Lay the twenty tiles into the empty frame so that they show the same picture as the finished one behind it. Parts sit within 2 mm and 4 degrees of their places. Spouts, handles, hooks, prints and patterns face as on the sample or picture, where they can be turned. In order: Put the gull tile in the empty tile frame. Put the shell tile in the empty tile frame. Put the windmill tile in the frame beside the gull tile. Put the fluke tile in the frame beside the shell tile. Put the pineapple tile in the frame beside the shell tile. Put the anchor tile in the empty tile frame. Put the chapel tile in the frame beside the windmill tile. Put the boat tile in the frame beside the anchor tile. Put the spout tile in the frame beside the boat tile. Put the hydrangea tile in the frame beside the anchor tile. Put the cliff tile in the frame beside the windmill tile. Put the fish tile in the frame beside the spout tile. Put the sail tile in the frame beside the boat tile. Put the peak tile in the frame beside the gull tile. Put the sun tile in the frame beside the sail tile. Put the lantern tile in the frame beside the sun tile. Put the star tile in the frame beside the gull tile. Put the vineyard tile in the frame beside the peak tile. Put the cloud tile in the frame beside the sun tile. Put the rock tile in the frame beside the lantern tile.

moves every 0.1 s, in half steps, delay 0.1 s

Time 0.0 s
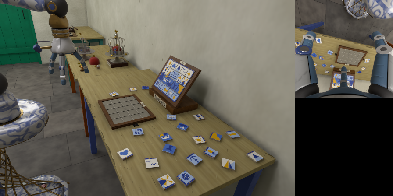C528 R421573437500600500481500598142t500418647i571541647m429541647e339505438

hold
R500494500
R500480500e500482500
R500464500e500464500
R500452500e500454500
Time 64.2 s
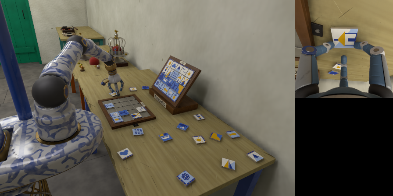C528 R453652561518597516475488596047t500465646i530520646m479512644e418555482

R508470484503490499500
R518458464503478497500e499430476
R527454442503466497500i492488496e512408464
R535460423503456497500e536398452
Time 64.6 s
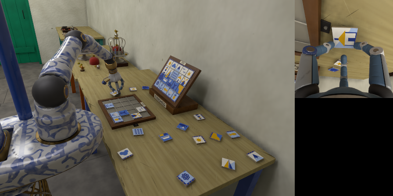C528 R455647558517597519467487593045t500465646i529520646m481511643e418546479

R540470410505448498500e561400443
R541478407505446498500i493487497
R541484407505446498500
R541490407507444498500
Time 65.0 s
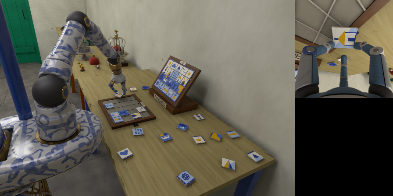C528 R463640540511595529436485575045t500465647i529520646m481511643e429526468

R541492407506444500500
R543494407506444502500
R542498409507444503500
R542502416507448503500
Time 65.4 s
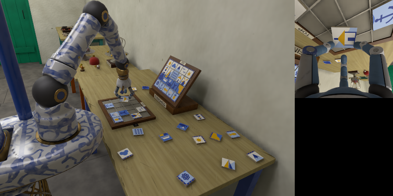C528 R471638521499593536412483543046t500465647i530519646m481511643e454517450

R536506426507454505500
R527508442505464504500
R522510455503472503500
R513512473501482503500
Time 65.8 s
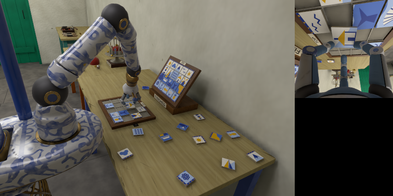C528 R478639506486591538403480511046t500465647i530519646m481511643e473518432

R507510488i493487497
R501506496
R501502498500500500500
hold
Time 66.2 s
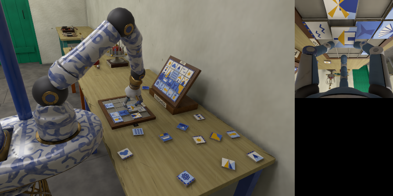C528 R480641502482591538402479503046t500465647i531519647m481511643e477521429

R500498500
hold
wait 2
R504506501492502493500
R506512502485504488500
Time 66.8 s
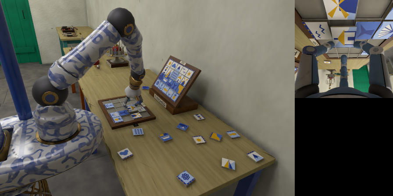C528 R480641502482591538402479503046t500465647i531519647m481511643e477521428

R505514504489504489500
R502512501t500508498i493492498
R503510497t500503499i498497499
R501508498t500499500i501500500
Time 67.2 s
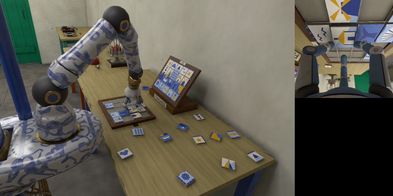C528 R481644502488594532401485506046t500465647i531519647m481511643e473520435

R500506500t500498500i501500500m499501500
Rt500498500i501500500m498501500
Rt500498500i502501500m497502500
R499498497t500495500i505502500m492504501
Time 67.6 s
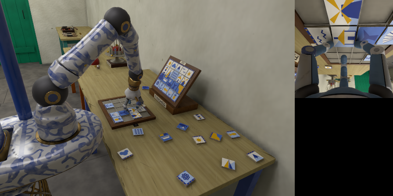C528 R481645502488594532401486506049t500462647i532520647m480511643e473521436

Rt500493500i509504500m485508503
R500498500t500496500m486508503
Rt500498500i505502500m489506502
hold
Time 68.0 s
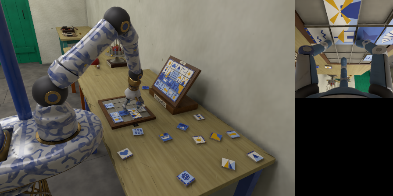C528 R481645502488594532401486506064t500457647i537522647m470517645e473521436

Ri502500500m497502501
hold
R501498498i502500500m499501500
R506486491
R514474480498500499500i501500500e489480485
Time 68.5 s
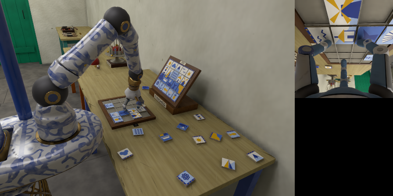C528 R481645502488594532401486506073t500456647i540523647m462522647e473521435

R533472461496500499500i498499500e491478475
R546476445494498498500
R558484430493498497500
R564488420492496499500
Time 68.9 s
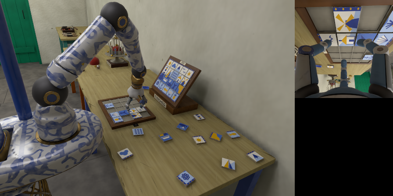C528 R487640494489595530401487506073t500456647i540523647m462522646e472516430

R565494416492498499500
R567498417491498496500i499500500
R567502419491498496500
R567504419491498496500
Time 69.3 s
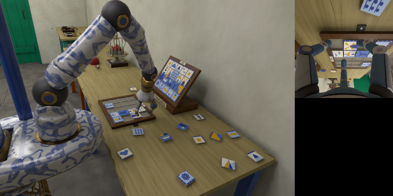C528 R501638477490597524401489505072t500456647i539522647m462522646e475515421

R567506417490498498500e517508474
R565508418491498496500e517510479
R560512425491496496500e519512480
R554514433493498497500e518516481
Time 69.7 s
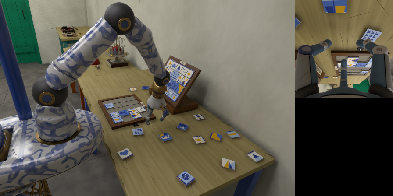C528 R515639459492598518400491504072t500456647i538522647m462522646e479517414

R545514447494498498500
R533514461494498498500
R518512477
R508508490
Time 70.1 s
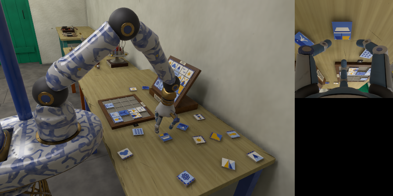C528 R525642447493599513400493502072t500456647i538522647m462522646e483520411

hold
R500502500
hold
hold
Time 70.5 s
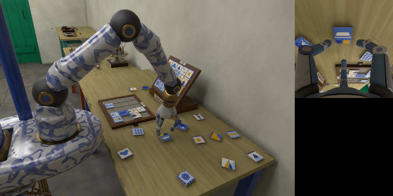C528 R526644446493599513400493503072t500456647i538522647m462522646e483521410

hold
R499508504
R497518507
R496526509
R496528509
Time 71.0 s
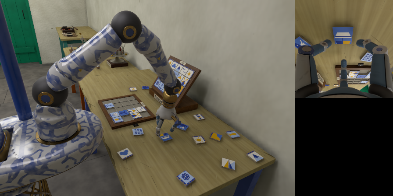C528 R526646447493599512400493503072t500456647i538522647m462522646e484522411

R498528506
R499524504t500503500i498498500m502499500
R501514503t500509500i493496500m507496500
R500508500t500512500i490494500m510494500
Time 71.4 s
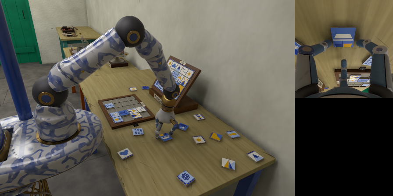C528 R525651448493599512400493503071t500456647i538522647m462522646e487526413

Rt500512500i490494500m510494500
Rt500501500i498498500m504498500
R499504502i501499499m504498500
Rt500505498i496496498m502499499
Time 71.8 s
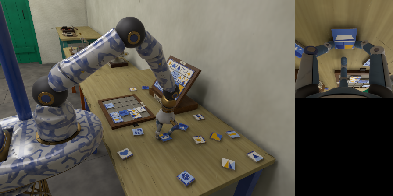C528 R526652448494599512400493503054t500465647i533520647m472516646e487526413

Rt500509498i491494498m507496498
Rt500512497i486491497m510494496
R497500501500502500500
R493488506500504500500i489490497m505497498
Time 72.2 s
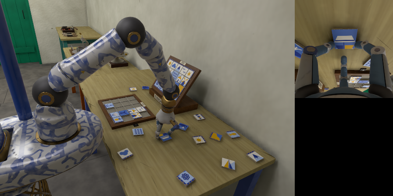C528 R526652448494599512400493503048t500466647i531521646m478513645e487526413

R486472514502510501500i491488497m501499500
R472464532502522501500
R459462550500534500500
R444468564500542500500i492487497
